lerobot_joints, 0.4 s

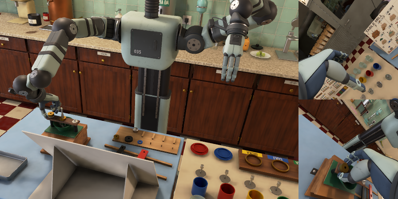R joints 107 11 12 57 70 -83 127, 465 -304 161, -1 -1 -100, -96 28 1, 32, tips 13 16 105, 20 61 105, 5 62 105, -8 34 55. L joints 170 61 47 110 79 -17 -47, 438 343 445, 0 0 -100, -100 0 0, 81, tips 13 10 103, 18 -89 104, 3 -89 105, -11 -90 102. Torso joints 814. Base. Camera 1241 282 776, -84 -19 -51, -25 97 6
{"right_j1.pos": 107.2, "right_j2.pos": 10.8, "right_j3.pos": 12.0, "right_j4.pos": 56.9, "right_j5.pos": 70.3, "right_j6.pos": -83.3, "right_j7.pos": 126.5, "right_grip.pos": 40, "right_thumb_x.pos": 13.1, "right_thumb_y.pos": 16.5, "right_thumb_z.pos": 104.6, "right_index_x.pos": 20.0, "right_index_y.pos": 61.3, "right_index_z.pos": 105.1, "right_middle_x.pos": 5.0, "right_middle_y.pos": 61.7, "right_middle_z.pos": 105.1, "right_ring_x.pos": -8.5, "right_ring_y.pos": 33.9, "right_ring_z.pos": 55.4, "left_j1.pos": 170.0, "left_j2.pos": 61.2, "left_j3.pos": 47.0, "left_j4.pos": 110.5, "left_j5.pos": 79.5, "left_j6.pos": -16.6, "left_j7.pos": -46.7, "left_grip.pos": 100, "left_thumb_x.pos": 12.6, "left_thumb_y.pos": 10.3, "left_thumb_z.pos": 103.3, "left_index_x.pos": 17.7, "left_index_y.pos": -89.0, "left_index_z.pos": 104.3, "left_middle_x.pos": 3.4, "left_middle_y.pos": -89.5, "left_middle_z.pos": 105.3, "left_ring_x.pos": -10.6, "left_ring_y.pos": -90.1, "left_ring_z.pos": 102.1, "t1.pos": 814.2, "forward.pos": 0.0, "left.pos": 0.0, "turn_left.pos": 0.0}

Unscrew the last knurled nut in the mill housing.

{"right_j1.pos": 107.0, "right_j2.pos": 10.9, "right_j3.pos": 12.1, "right_j4.pos": 56.6, "right_j5.pos": 70.3, "right_j6.pos": -83.5, "right_j7.pos": 127.1, "right_grip.pos": 39, "right_thumb_x.pos": 12.6, "right_thumb_y.pos": 18.5, "right_thumb_z.pos": 104.6, "right_index_x.pos": 20.0, "right_index_y.pos": 59.8, "right_index_z.pos": 105.1, "right_middle_x.pos": 5.0, "right_middle_y.pos": 60.3, "right_middle_z.pos": 105.1, "right_ring_x.pos": -8.6, "right_ring_y.pos": 34.1, "right_ring_z.pos": 55.0, "left_j1.pos": 170.0, "left_j2.pos": 61.0, "left_j3.pos": 47.0, "left_j4.pos": 110.5, "left_j5.pos": 79.4, "left_j6.pos": -16.6, "left_j7.pos": -46.6, "left_grip.pos": 100, "left_thumb_x.pos": 12.6, "left_thumb_y.pos": 10.3, "left_thumb_z.pos": 103.3, "left_index_x.pos": 17.7, "left_index_y.pos": -89.0, "left_index_z.pos": 104.3, "left_middle_x.pos": 3.4, "left_middle_y.pos": -89.5, "left_middle_z.pos": 105.3, "left_ring_x.pos": -10.6, "left_ring_y.pos": -90.1, "left_ring_z.pos": 102.1, "t1.pos": 814.1, "forward.pos": 0.0, "left.pos": -0.1, "turn_left.pos": 0.0}
